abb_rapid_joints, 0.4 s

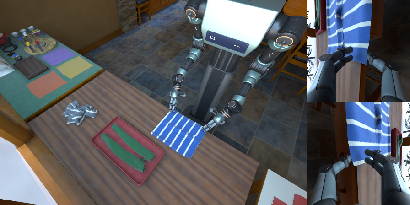R joints -32 -6 98 41 -30 -43, 362 -124 791, 66 35 -66, 71 0 71, 27, tips 0 -22 145, 12 22 146, -12 22 146. L joints -31 -4 98 43 -31 -43, 364 133 791, 66 -36 -66, -71 1 -71, 27, tips 0 22 145, 12 -22 146, -12 -22 146. Torso joints 836. Base. Camera 978 168 1724, -49 -38 -78, -61 79 0
T_ROB_R: MoveAbsJ [-31.6,-5.8,98.4,41.0,-30.3,-42.6], vmax, fine, tool0;
T_ROB_R: g_MoveTo 27.1;
T_ROB_R: Set_thumb [0.0,-22.3,145.0];
T_ROB_R: Set_index [11.5,22.0,146.4];
T_ROB_R: Set_middle [-11.5,21.8,146.1];
T_ROB_L: MoveAbsJ [-31.2,-3.7,98.4,42.6,-30.9,-42.5], vmax, fine, tool0;
T_ROB_L: g_MoveTo 27.0;
T_ROB_L: Set_thumb [0.0,22.5,145.0];
T_ROB_L: Set_index [11.5,-21.6,146.3];
T_ROB_L: Set_middle [-11.5,-21.7,146.1];
Set_torso [836.1];
Set_base [0.0,0.0,0.0];

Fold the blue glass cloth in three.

T_ROB_R: MoveAbsJ [-32.8,-6.4,102.0,38.2,-32.3,-40.0], vmax, fine, tool0;
T_ROB_R: g_MoveTo 17.1;
T_ROB_R: Set_thumb [0.0,-16.8,145.5];
T_ROB_R: Set_index [11.5,16.4,146.9];
T_ROB_R: Set_middle [-11.5,17.3,147.0];
T_ROB_L: MoveAbsJ [-32.1,-4.0,101.8,39.9,-32.8,-39.7], vmax, fine, tool0;
T_ROB_L: g_MoveTo 16.9;
T_ROB_L: Set_thumb [0.0,17.3,145.9];
T_ROB_L: Set_index [11.5,-15.8,146.8];
T_ROB_L: Set_middle [-11.5,-15.9,146.6];
Set_base [-0.2,0.0,0.0];
